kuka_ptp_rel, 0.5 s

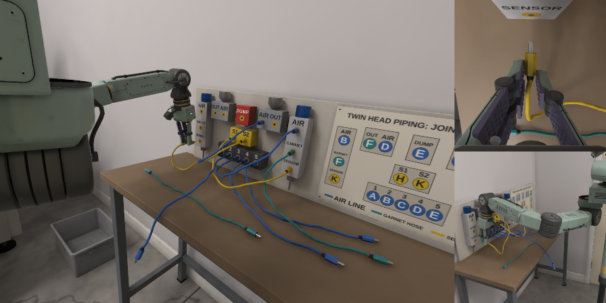R joints -75 95 77 85 -92 -91 -11, 751 309 119, 21 0 -98, 1 -100 0, 14. Torso joints 617. Base. Camera 166 -353 353, 76 58 -29, 63 -77 8

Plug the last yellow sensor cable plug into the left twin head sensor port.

PTP_REL {A1 3.36, A2 0.43, A3 0.91, A4 -4.41, A5 0.47, A6 1.55, A7 -0.42}
GRIP(0.3)
SET_torso({t1 1.2})
